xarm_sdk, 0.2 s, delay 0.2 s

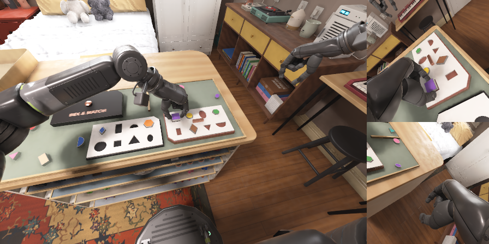R 467 -469 144, 0 0 -100, 91 42 0, 16, tips 15 25 124, 15 69 126, 6 43 74, -10 40 66, -21 39 60. L 457 -73 44, -1 0 -100, 1 100 0, 16, tips 15 -26 125, 15 -69 126, 7 -45 63, -10 -42 56, -22 -41 51. Base. Camera 152 -20 417, 58 -16 -80, -22 -98 3
right.set_servo_cartesian([467.5, -469.4, 143.6, -179.7, 0.0, 115.0])
right.set_gripper_position(141)
right.move_thumb(14.7, 25.1, 124.5)
right.move_index(15.2, 68.7, 125.7)
right.move_middle(6.4, 43.5, 73.7)
right.move_ring(-9.7, 40.5, 65.7)
right.move_little(-21.4, 38.7, 59.5)
left.set_servo_cartesian([457.2, -73.3, 44.2, 179.8, -0.5, 179.5])
left.set_gripper_position(141)
left.move_thumb(14.8, -25.7, 124.8)
left.move_index(14.9, -68.5, 125.6)
left.move_middle(6.5, -44.6, 63.0)
left.move_ring(-9.9, -42.1, 56.4)
left.move_little(-21.6, -41.4, 51.2)
base.move(0.0, 0.0, 0.0)

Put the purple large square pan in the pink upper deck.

right.set_servo_cartesian([467.6, -469.4, 143.6, -179.8, 0.0, 115.0])
right.set_gripper_position(142)
right.move_thumb(14.8, 25.3, 124.5)
right.move_index(15.2, 68.0, 125.7)
right.move_middle(6.3, 43.6, 73.9)
right.move_ring(-9.7, 40.5, 65.8)
right.move_little(-20.9, 38.9, 59.7)
left.set_servo_cartesian([462.6, -68.8, 60.3, 179.8, -0.7, 181.8])
left.set_gripper_position(203)
left.move_thumb(14.8, -21.1, 124.8)
left.move_index(15.0, -73.8, 125.6)
left.move_middle(6.5, -44.6, 69.0)
left.move_ring(-9.9, -41.1, 60.4)
left.move_little(-21.6, -39.4, 56.2)
base.move(0.0, 0.1, 0.0)
